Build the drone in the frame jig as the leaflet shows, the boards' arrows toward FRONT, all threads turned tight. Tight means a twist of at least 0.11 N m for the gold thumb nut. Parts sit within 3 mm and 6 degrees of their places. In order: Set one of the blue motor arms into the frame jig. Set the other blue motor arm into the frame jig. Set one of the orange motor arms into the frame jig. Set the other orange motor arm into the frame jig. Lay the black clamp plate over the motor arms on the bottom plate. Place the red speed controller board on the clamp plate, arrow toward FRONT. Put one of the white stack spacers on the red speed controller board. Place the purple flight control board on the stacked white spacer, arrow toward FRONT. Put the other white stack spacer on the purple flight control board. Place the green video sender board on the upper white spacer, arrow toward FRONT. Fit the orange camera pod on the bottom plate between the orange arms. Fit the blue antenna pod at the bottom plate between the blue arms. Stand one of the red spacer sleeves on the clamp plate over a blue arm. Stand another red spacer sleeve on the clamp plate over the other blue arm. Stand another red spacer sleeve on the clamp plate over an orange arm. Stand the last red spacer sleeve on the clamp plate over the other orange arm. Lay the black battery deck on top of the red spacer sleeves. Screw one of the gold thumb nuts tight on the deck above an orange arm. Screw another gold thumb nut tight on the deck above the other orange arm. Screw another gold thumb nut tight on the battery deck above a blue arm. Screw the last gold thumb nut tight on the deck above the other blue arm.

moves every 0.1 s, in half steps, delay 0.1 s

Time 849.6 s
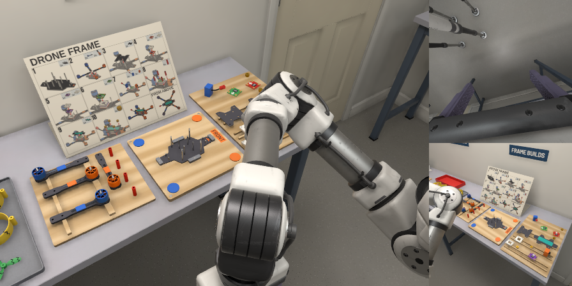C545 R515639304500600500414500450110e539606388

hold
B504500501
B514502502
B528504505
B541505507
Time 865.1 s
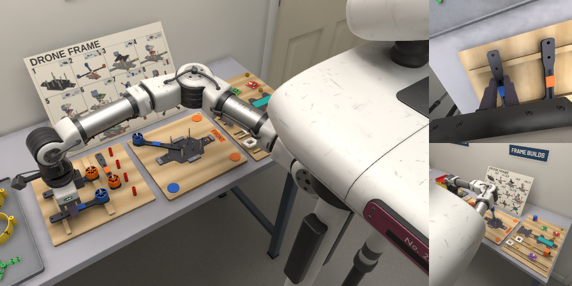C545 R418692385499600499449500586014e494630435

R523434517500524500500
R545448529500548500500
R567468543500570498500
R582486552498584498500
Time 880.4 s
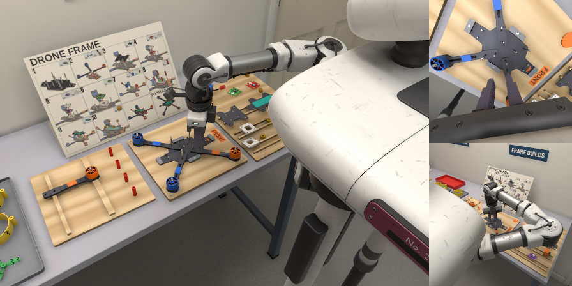C545 R493681437500600500510500600022e581629467

R375500452500472500500
R373500451500472500500
R373500453500472502500e363508480
R373500453500472502500
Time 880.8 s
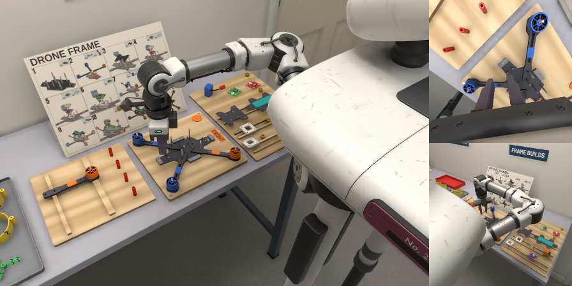C545 R465680426500600500488500599025e545627467

R373502453500470502500
R373502451500470500500
R373502451500472502500
R375502454502472502500
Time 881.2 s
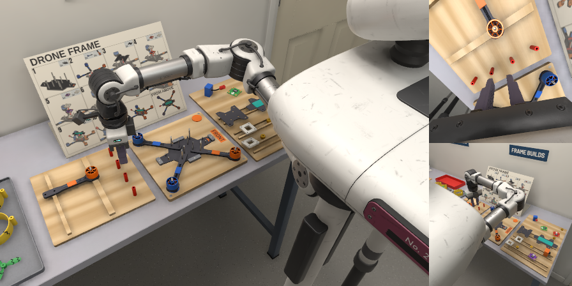C545 R442680417501600499470501595025e525628460

R374502456502472502500
R378504456502472502500
R391512461500476502500
R412518469500480502500
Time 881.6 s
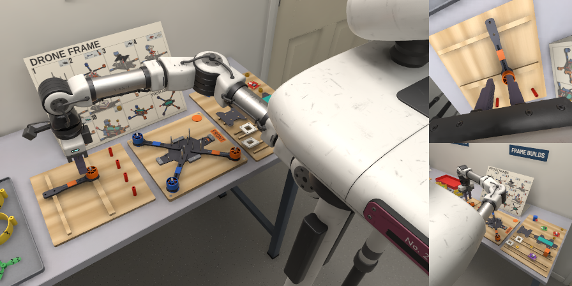C545 R415681407500600499451501587025e498630441

R442524483500488500500
R469526492502494500500
R488520500502498502500
hold
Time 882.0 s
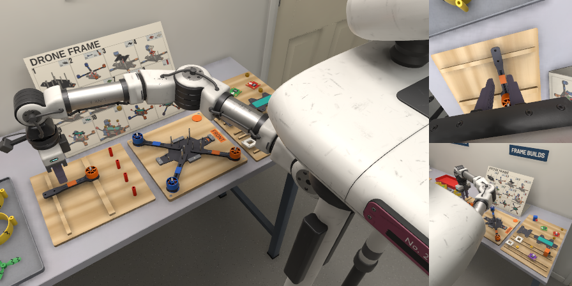C545 R406686404500600500446500584025e492632433

hold
hold
R500516500
R502530500
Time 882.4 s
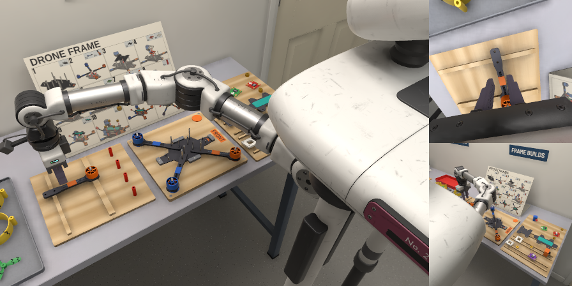C545 R406686404499600500446500584025e492633434

R502540500
R502538500
R500534498
R500526500500500500475
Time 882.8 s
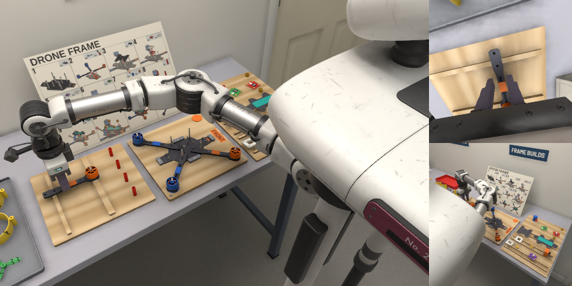C545 R407694404500600500446500584025e492637435

R500514500
hold
hold
hold
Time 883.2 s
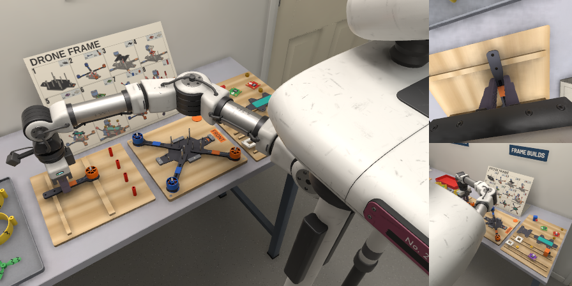C545 R407696404500600500446500584015e492637435

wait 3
R502476500
R506450503500498500500
R523430517500494500500
R545430533500486500500
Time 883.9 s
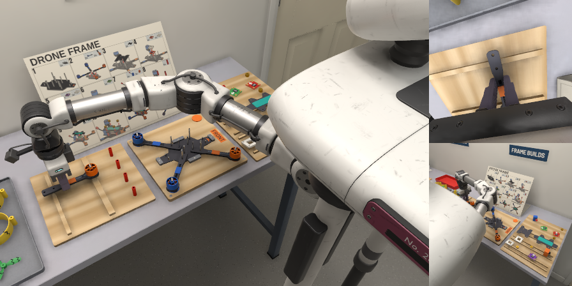C545 R407690405499600500445500583014e494633436

R573450555500478498500
R595474569500474498500e584492581
R608490576500470498500
R611498578498468498500
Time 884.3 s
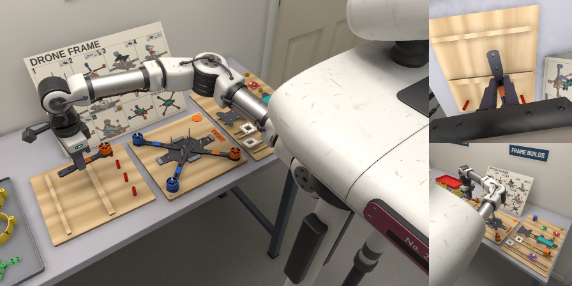C545 R423681416499600500433499574014e510630451

R611500578498468498500
R611500578500470498500
R611500578500470498500
R611500580500468498500
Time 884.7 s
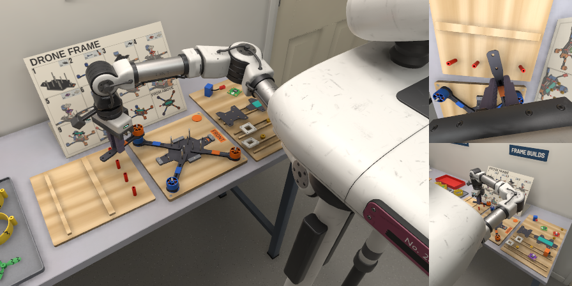C545 R446681432499600501418499558014e533630464

R611502580498468498500
R611500578500468498500e621516525
R609500578500470498500
R606500575500470498500
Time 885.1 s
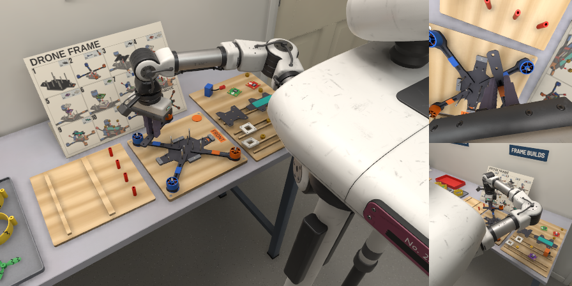C545 R468681447500600501407499538014e559633470

R593502567500474498500
R577506555500478498500
R554512539500484498500
R532514524500490500500
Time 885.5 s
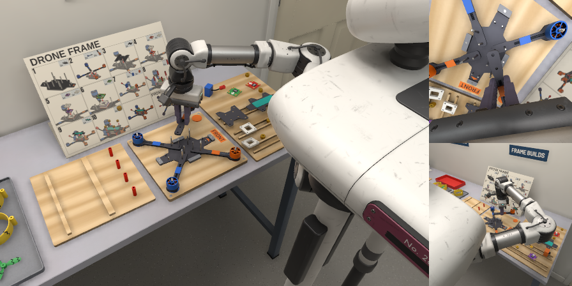C545 R486682460500600501402500521014e576636469

R515510509
R504504503
hold
hold
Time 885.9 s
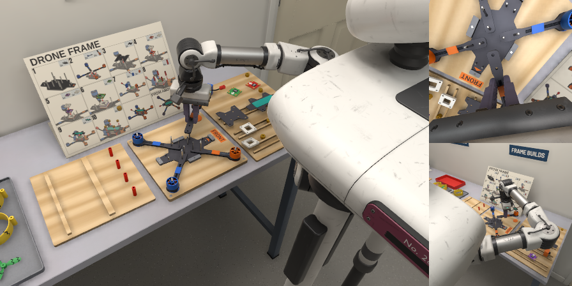C545 R489683462500600501402500518014e579637469

hold
R500502500
R498502500
R498506500
R498510500
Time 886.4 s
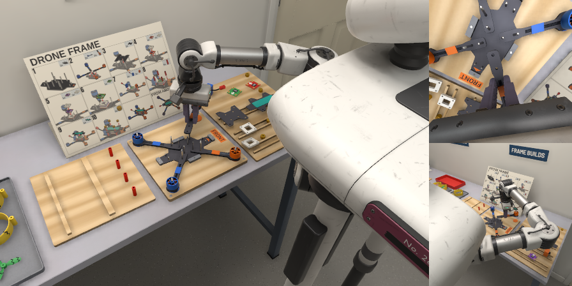C545 R489684462500600501402500518014e578637469

R500512500
R500512500
R500512500
R500512500
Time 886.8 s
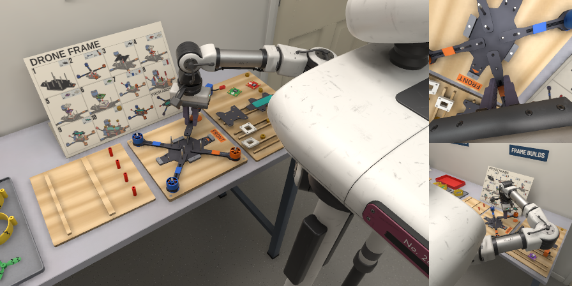C545 R489687462500600501402500518014e578638469

R500512500
R500512500
R500512500
R500512500
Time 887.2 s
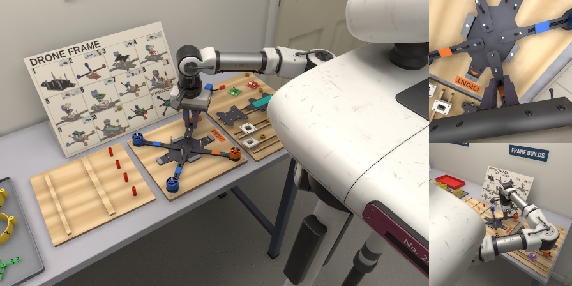C545 R489689462500600501402500518014e579639469

R500512500
R500510500
R500510498
R500512498
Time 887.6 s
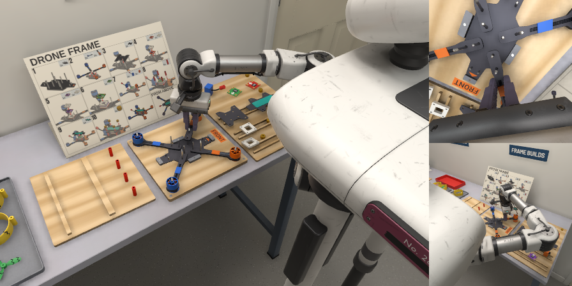C545 R489692462500600501402500518014e579640469

R500512500
R500512500
R500512500
R500512500
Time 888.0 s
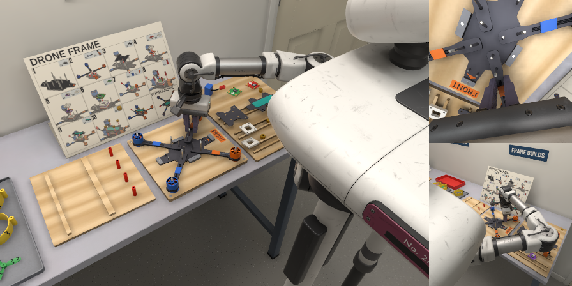C545 R489694462500600501402500518014e579642469

R500512500
R500510500
R500510500
hold
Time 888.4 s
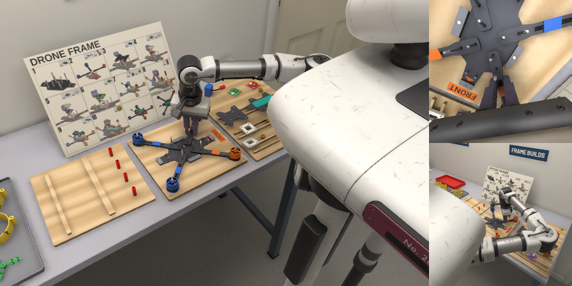C545 R489696462500600501402500518014e579643469

hold
R500502500500500500510
R500502500500500500508
hold
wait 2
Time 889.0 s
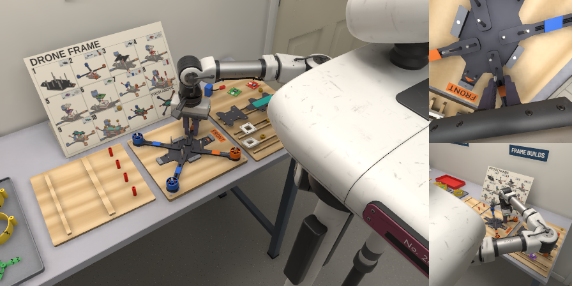C545 R489697462500600501402500518024e579643469

R500482500
R500460500
R500442500
R502438500500502500500
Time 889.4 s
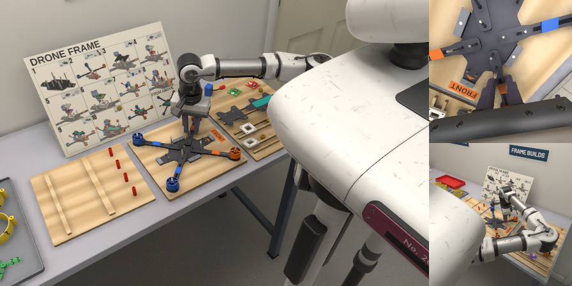C545 R489693462500600501402500518022e579641469

R516446511500512500500e515478497
R538458526500524500500e536486493
R563474545500544500500e566492486
R584488559498558500535e581496479
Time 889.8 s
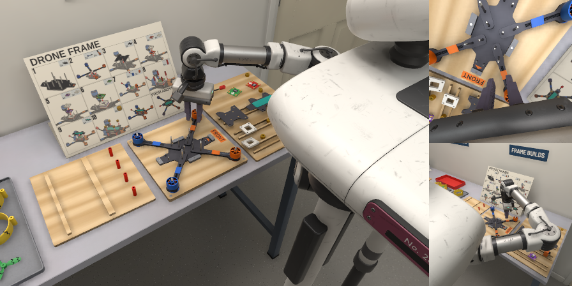C545 R492682464500600501403499526022e582636468

R597496567498566500500e591502473
R599502568500568500500
R587510557500560500500
R571518546500548500500
